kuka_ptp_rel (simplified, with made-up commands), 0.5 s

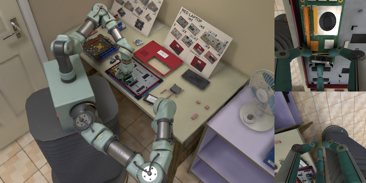R joints 114 69 -97 131 -114 118 46, 346 -316 990, 0 0 -100, -92 39 0, 13, tips 0 -15 146, 13 7 146, -13 7 147. L joints 99 48 -117 128 -122 84 108, 379 220 821, 0 0 -100, 61 79 0, 48, tips 0 32 133, 27 -16 132, -28 -16 133. Torso joints 304. Base. Camera -3 -848 2136, 24 57 -79, 93 -37 1

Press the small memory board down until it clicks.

R: GRIP(13.8)
L: PTP_REL {A1 -0.01, A2 -0.21, A3 0.10, A4 -0.14, A5 0.10, A6 0.03, A7 0.04}
L: GRIP(19.9)
L: SET_thumb({thumb_x 0.0, thumb_y -9.4, thumb_z -0.4})
L: SET_index({index_x -11.4, index_y 6.9, index_z 0.6})
L: SET_middle({middle_x 7.7, middle_y 4.9, middle_z -0.3})
